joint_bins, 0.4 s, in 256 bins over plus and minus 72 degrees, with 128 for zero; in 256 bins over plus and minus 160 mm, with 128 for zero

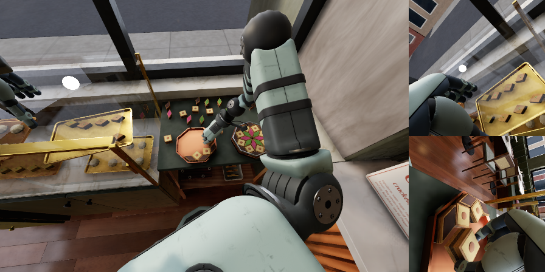R joints 125 13 -26 116 -56 -17 -127, 399 -220 40, 32 9 -94, -29 96 -1, 18, tips 13 17 104, 12 60 105, 6 36 57, -9 35 51. L joints 163 30 54 105 66 -26 -19, 471 166 393, 0 0 -100, -100 0 0, 81, tips 13 10 103, 18 -89 104, 3 -89 105, -11 -90 102. Torso joints 838. Base. Head -30 58. Camera 114 -35 616, 46 -26 -85, -50 -87 0

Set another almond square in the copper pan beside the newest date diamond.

122 130 130 125 129 131 126 10 128 128 128 128 128 128 128 128 128 128 128 128 128 128 128 128 128 128 128 255 128 128 128 128 128 128 128 128 128 128 128 128 128 128 128 128 128 128
